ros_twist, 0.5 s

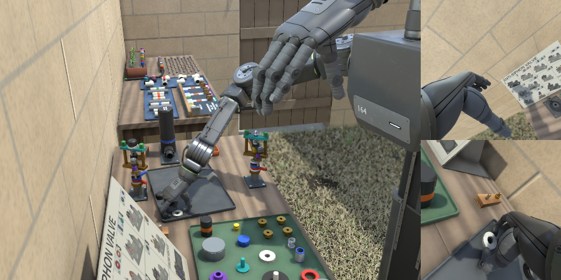R 589 -246 852, 0 0 -100, 97 26 0, 24, tips 13 14 91, 13 65 91, 5 37 62, -8 34 56, -18 33 50. L 542 340 1389, 0 0 -100, -100 0 0, 81, tips 13 10 103, 18 -89 104, 3 -90 105, -11 -90 102, -24 -88 86. Base. Camera 757 708 1522, -26 -88 -40, -96 29 -3

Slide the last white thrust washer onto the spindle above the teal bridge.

right_twist: {linear: {x: -0.001, y: 0.001, z: -0.001}, angular: {x: 0.00, y: 0.00, z: 0.00}}
right_gripper: {position: 0.019}
right_thumb: {thumb_x: -0.002, thumb_y: -0.008, thumb_z: 0.000}
right_index: {index_x: 0.000, index_y: -0.013, index_z: 0.002}
right_middle: {middle_x: 0.000, middle_y: 0.000, middle_z: 0.000}
right_ring: {ring_x: 0.000, ring_y: 0.000, ring_z: 0.000}
right_little: {little_x: 0.000, little_y: 0.000, little_z: 0.000}
left_twist: {linear: {x: 0.000, y: 0.000, z: 0.000}, angular: {x: 0.00, y: 0.00, z: 0.00}}
left_gripper: {position: 0.081}
left_thumb: {thumb_x: 0.000, thumb_y: 0.000, thumb_z: 0.000}
left_index: {index_x: 0.000, index_y: 0.000, index_z: 0.000}
left_middle: {middle_x: 0.000, middle_y: 0.000, middle_z: 0.000}
left_ring: {ring_x: 0.000, ring_y: 0.000, ring_z: 0.000}
left_little: {little_x: 0.000, little_y: 0.000, little_z: 0.000}
cmd_vel: {linear: {x: 0.000, y: 0.000}, angular: {z: 0.000}}
